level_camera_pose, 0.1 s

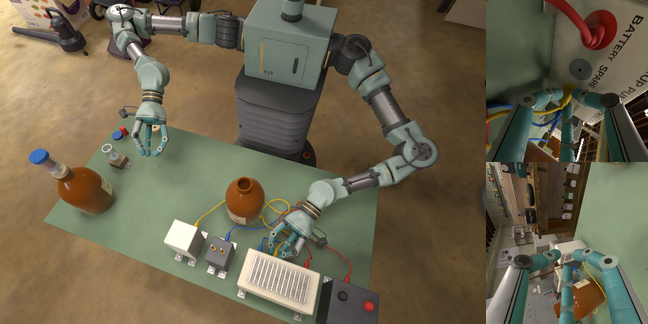R -308 637 413, -7 45 -89, 51 78 36, 23, tips 0 -20 147, 17 10 146, -17 10 146. L 80 797 142, -64 32 -70, 45 -58 -68, 17, tips 0 17 146, 14 -8 146, -15 -8 146. Base. Camera 850, -3 86 50, 100 3 0
R423659353493545411551578536023t500500500i500500500m500500500 L520699285436532430545442432017t500500500i500500500m500500500 B500500500

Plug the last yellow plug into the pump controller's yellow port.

L523697288437533430546442432026t500503501i504498501m497498501
